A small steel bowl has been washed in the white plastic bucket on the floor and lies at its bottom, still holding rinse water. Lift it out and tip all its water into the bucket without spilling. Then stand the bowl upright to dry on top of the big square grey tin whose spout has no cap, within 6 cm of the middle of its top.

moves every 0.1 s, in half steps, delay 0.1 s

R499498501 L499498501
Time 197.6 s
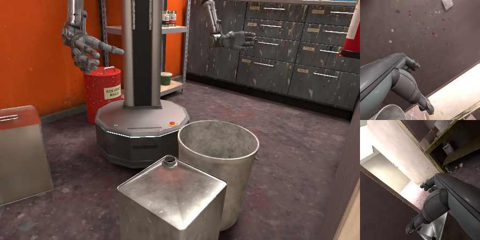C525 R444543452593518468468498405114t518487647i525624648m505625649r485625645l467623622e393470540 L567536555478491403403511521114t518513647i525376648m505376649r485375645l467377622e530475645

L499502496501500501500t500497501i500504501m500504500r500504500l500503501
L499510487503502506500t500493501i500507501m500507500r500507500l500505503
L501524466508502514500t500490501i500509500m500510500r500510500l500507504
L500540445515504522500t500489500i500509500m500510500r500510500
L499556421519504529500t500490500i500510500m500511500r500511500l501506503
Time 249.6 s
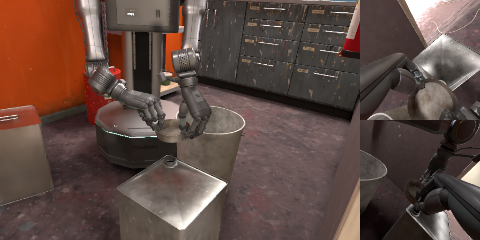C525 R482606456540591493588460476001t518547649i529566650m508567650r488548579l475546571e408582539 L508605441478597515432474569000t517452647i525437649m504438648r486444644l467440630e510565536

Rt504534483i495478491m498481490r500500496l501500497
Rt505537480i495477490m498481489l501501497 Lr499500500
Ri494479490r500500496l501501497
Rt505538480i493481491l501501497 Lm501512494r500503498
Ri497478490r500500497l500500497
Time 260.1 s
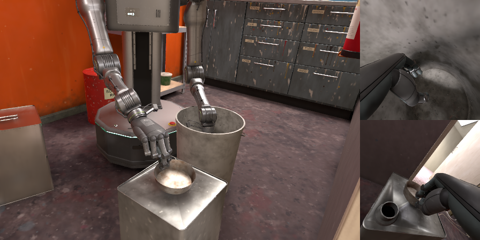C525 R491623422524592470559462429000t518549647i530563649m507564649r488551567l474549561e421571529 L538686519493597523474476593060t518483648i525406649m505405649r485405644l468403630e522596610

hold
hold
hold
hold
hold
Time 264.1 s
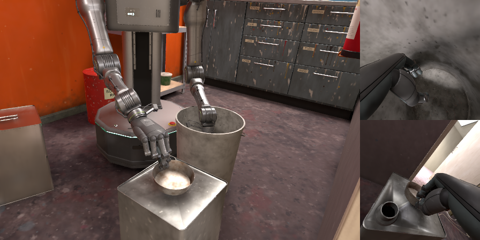C525 R491623422524592470559462429000t517549647i527564650m506563649r488551567l474549561e421571529 L538686519493597523474476593060t518483648i525406649m505405649r485405644l468403630e522596610

hold
hold
hold
hold
hold
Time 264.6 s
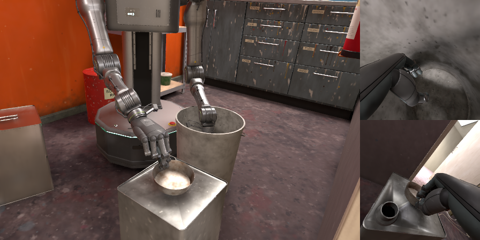C525 R491623422524592470559462429000t517549647i527564650m506563649r488551567l474549561e421571529 L538686519493597523474476593060t518483648i525406649m505405649r485405644l468403630e522596610

Rt506534483m500481488
hold
hold
hold
hold
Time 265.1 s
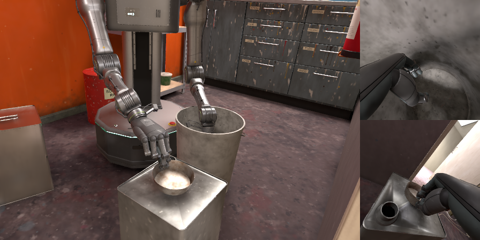C525 R491623422524592470559462429000t517549647i526564650m506564649r488551567l474549561e421571529 L538686519493597523474476593060t518483648i525406649m505405649r485405644l468403630e522596610

hold
hold
L499498499
R499498501 L499498496
R499500501499502499500 L499496490
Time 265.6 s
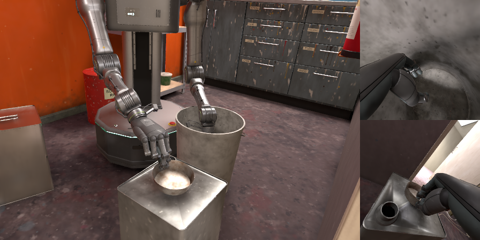C525 R491623422524592470559462429000t517549647i526564650m506564649r488551567l474549561e421571529 L538686519493597523474476593060t518483648i525406649m505405649r485405644l468403630e522596609

R499502501497502497500 L499496484
R500504503 L499496479
R499504501496500498500t506533483i496476488 L499496473
R499504501496500498500 L500496465
R499506501494500497500 L500494456
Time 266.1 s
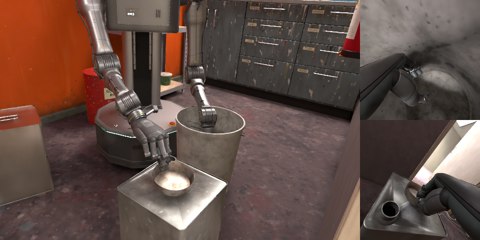C525 R491624422525592469558460429000t517549647i527564650m506564649r488551567l474549561e421572530 L538686515493597523474476593060t518483648i525406649m505406649r485405644l468403630e523596605

R499508501 L500492448
R499508501494500497500i495478489 L502490438m500496500
R499508501496500496500 L502490432
R497508503496500496500 L503488428m500495500
R497506503496500496500 L505488427
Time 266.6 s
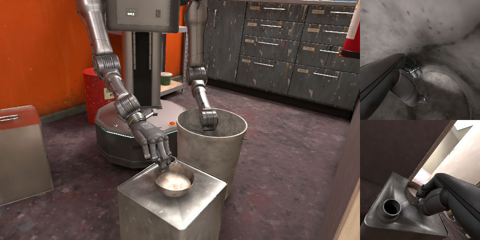C525 R491626422527590466557456430000t517548647i529563649m506564649r488551567l474549561e421572530 L538685504493597523473476593059t518484648i525406649m505407649r485405644l468403630e525594593

R497506503 L505488424
R499504501496500498500 L505488424m500496500
R499504501 L505488424
R499502501 L505488427
R499502501499500499500 L505488427
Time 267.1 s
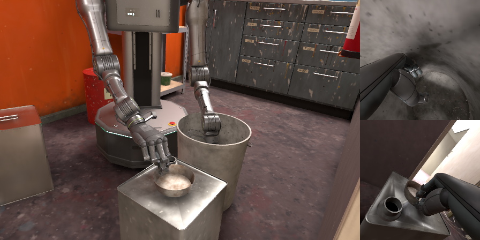C525 R491628422528589464556454431000t517548647i529562649m506564649r488551567l474549561e420573530 L539684489493597524473475593061t517484648i525406649m504405649r485405644l468403630e528589576

L505488424m501498500
L505490427
L503488431
L503488436
L504490446
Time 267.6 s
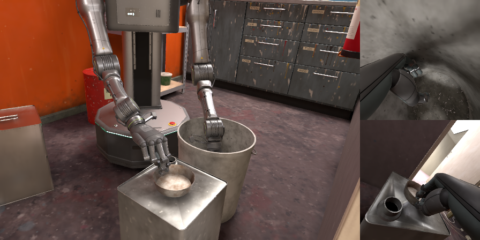C525 R491628422529588463556453432000t517548647i529562649m506564649r488551567l474549561e420573530 L540682474493597523473476593061t517484648i525406649m505405649r485405644l468403630e530581558

L503492456
L504492469
L502492479
hold
hold
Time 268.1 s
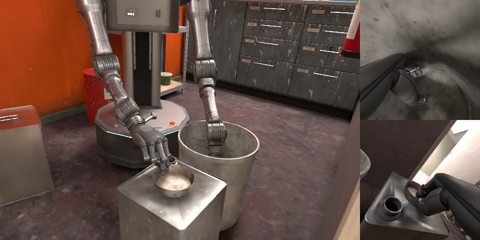C525 R491628422529588463556453432000t517548647i529562649m506564649r488551567l474549561e420573530 L540682466493597523473476593060t517484648i525406649m505405649r485405644l468403630e531574548

Rt505534483
Lm499498500
hold
hold
hold
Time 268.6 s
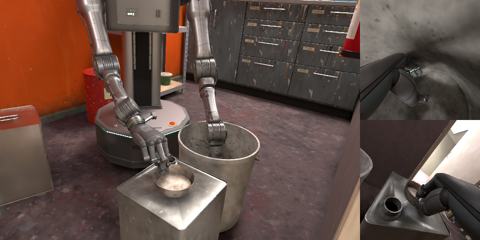C525 R491628422529588463556453432000t517548647i529562649m506564649r488551567l474549561e420573530 L541681465493597523474476593061t517484648i525406649m504404649r485405644l468403630e531574547

hold
L498498504m500500501
Lm500501500
Lm501502500
hold
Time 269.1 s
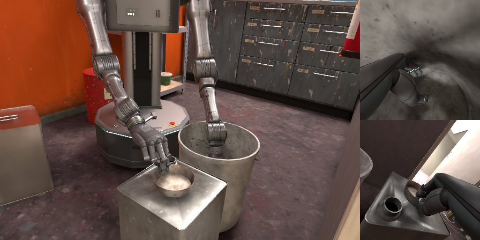C525 R491628422529588463556453432000t517548647i529562649m506564649r488551567l474549561e420573530 L541681466493597523474476593061t517484648i525406649m504404649r485405644l468403630e531574548

Lm500501500
hold
hold
hold
hold
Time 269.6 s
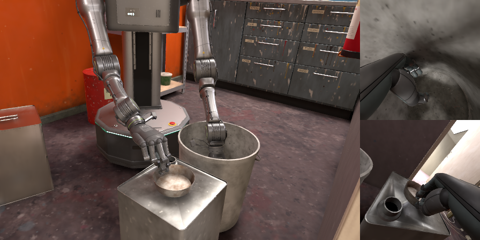C525 R491628422529588463556453432000t517548647i529562649m506564649r488551567l474549561e420573530 L540681466493597523474476593061t517484648i525406649m505405649r485405644l468403630e531574548

Rt504534484i493477489
hold
hold
hold
hold
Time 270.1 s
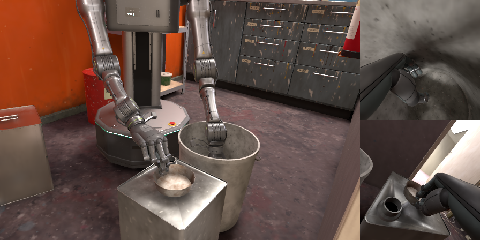C525 R491628422529588463556453432000t517548647i529562649m506563649r488551567l474549561e420573530 L540681466493597523474476593061t517484648i525406649m505405649r485405644l468403630e531574548

hold
hold
hold
hold
hold
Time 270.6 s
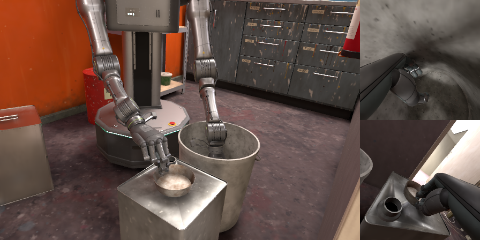C525 R491628422529588463556453432000t517548647i529562649m506563649r488551567l474549561e420573530 L540681466493597523474476593061t517484648i525406649m505405649r485405644l468403630e531574548

hold
hold
hold
hold
hold
